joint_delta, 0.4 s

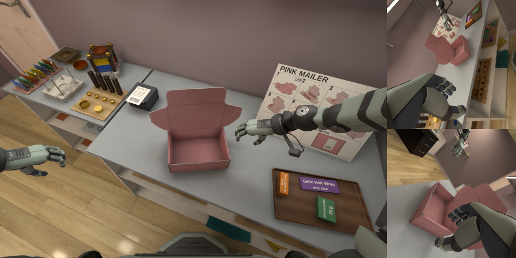R joints 134 29 -3 111 -29 -19 -90, 461 -187 173, 10 11 -99, 26 96 13, 49, tips 13 9 105, 18 70 106, 4 70 105, -10 71 102. L joints 166 34 -55 122 -36 -29 -98, 336 404 224, 9 4 -100, -62 79 -2, 35, tips 13 -16 105, 18 -63 105, 4 -63 105, -11 -63 102. Torso joints 768. Base. Head 0 54. Camera 127 2 711, 58 0 -81, 0 -100 0

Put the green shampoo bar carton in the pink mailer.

R547570350543484457390528t500486500i500513500m500514500r500513500 L499500501500500500500499t500500500i500500500m500500500r500501500 B500500500
